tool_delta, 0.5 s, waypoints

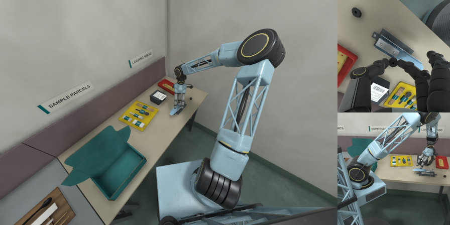R 92 702 735, -1 100 0, -8 0 -100, 19, tips 0 -24 175, 30 95 176, 0 19 178, -30 95 177. Camera 818, 0 77 64, 100 0 0

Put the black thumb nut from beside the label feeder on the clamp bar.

R512504520500500427486t500509497i500500500m500486495r500500500
